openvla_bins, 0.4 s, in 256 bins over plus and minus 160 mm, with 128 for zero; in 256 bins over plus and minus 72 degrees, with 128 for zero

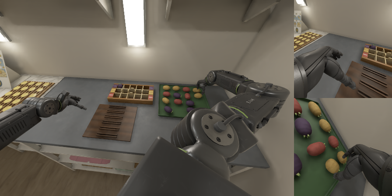R 389 -54 811, 15 73 67, -18 -64 74, 35, tips 13 7 105, 12 71 105, 5 36 62, -8 34 55, -18 33 50. L -349 29 589, 49 31 82, 66 49 -58, 81, tips 13 10 103, 18 -89 104, 3 -90 105, -11 -90 102, -24 -88 86. Base. Head -54 45. Camera 1471, 0 -71 -71

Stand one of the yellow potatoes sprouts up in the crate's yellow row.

129 135 135 128 129 129 110 128 128 128 128 128 128 128 128 128 128 128 128 128 128 128 128 128 128 128 128 128 255 128 128 128 128 128 128 128 128 128 128 128 128 128 128 128 128 128 128 128 128
